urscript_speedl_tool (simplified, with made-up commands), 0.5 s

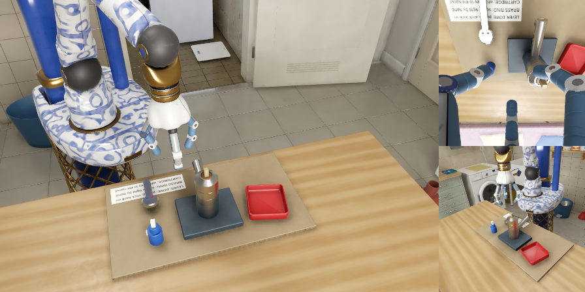R -107 566 613, 2 100 -4, 97 -3 -24, 65, tips 0 -40 147, 36 21 146, -35 20 146. Camera 781, -1 67 75, 100 1 0

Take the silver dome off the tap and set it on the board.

speedl(in_tool([0.008, 0.125, 0.100, 0.05, 0.09, 0.00]), a=5)
rq_move(136)
set_thumb([0.000, 0.000, 0.000])
set_index([0.000, 0.000, 0.000])
set_middle([0.000, 0.000, 0.000])
